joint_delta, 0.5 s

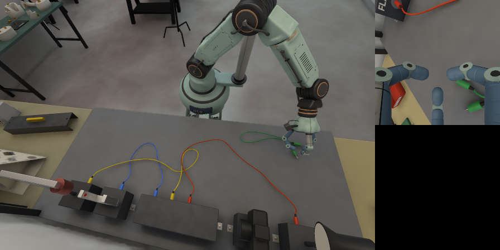R joints -66 27 107 105 -46 120, 341 455 82, 66 7 -75, -75 0 -66, 30, tips 0 -23 133, 20 12 132, -20 12 132. Torso joints 205. Base. Camera 683 114 753, -51 -18 -84, -18 98 -9

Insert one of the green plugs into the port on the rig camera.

R454537521512501525499t500500501i500500500m500501500 B500500500
